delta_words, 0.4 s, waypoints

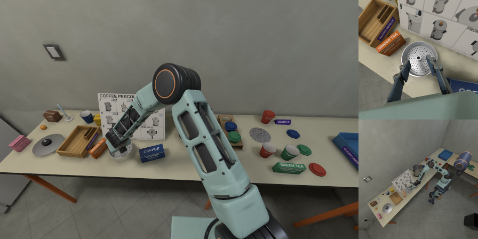R -336 677 461, -34 84 42, 78 0 63, 52. Base. Camera 772, 0 71 71, 100 0 0

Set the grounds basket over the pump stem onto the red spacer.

R left 11 down 25 away 15 tipaway 1 close 12 B500500500
